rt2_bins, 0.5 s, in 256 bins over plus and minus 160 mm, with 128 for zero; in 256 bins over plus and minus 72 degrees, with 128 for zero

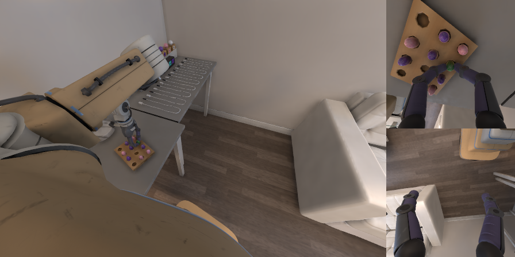R 340 -376 302, 0 0 -100, 0 100 0, 126, tips 0 -74 146, 0 74 147. L 254 485 31, 0 0 -100, 88 48 0, 11, tips 0 14 146, 0 -14 146. Base. Head 32 50. Camera 88 40 586, 54 34 -77, 53 -85 0

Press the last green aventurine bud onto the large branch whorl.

0 128 128 128 128 128 128 0 128 128 128 128 128 128 128 130 143 128 128 128 254 128 127 127 128 129 127 128 128 128 128 128
